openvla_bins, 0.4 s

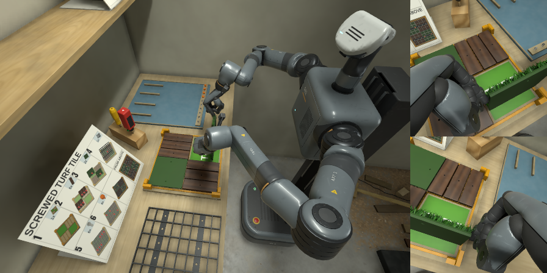R 47 -97 978, 25 82 51, -91 2 41, 0, tips 23 43 81, 23 47 124, 6 44 75, -13 40 67. L 22 44 868, 40 27 87, 91 -3 -41, 0, tips 23 -45 80, 24 -48 124, 6 -44 75, -13 -40 67. Base. Camera 1726, 0 -63 -77

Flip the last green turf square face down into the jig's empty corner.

110 138 141 128 128 127 0 128 128 128 128 128 128 128 128 128 128 128 128 112 137 140 128 128 128 0 128 128 128 128 128 128 128 128 128 128 128 128 128 128 128
